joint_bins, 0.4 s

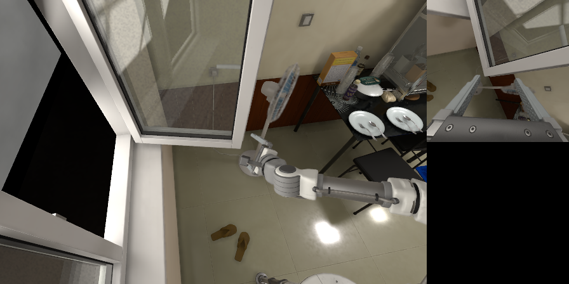R joints 39 32 83 110 85 -49 29, 590 169 1336, 82 2 -58, 51 -49 70, 80. Torso joints 453. Camera 228 400 1948, 56 -15 -82, -25 -97 1

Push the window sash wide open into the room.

done
